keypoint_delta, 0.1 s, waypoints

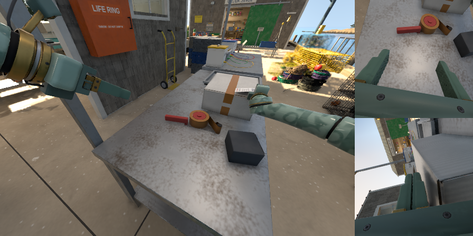R 425 275 584, 46 11 88, -3 99 -11, 0. L -158 124 275, 44 64 63, 82 0 -57, 77. Base. Head 0 38. Camera 1204, 0 61 79, 100 0 0

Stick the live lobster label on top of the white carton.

R501504499500506500501497501 L500499499 B500500500 E499500
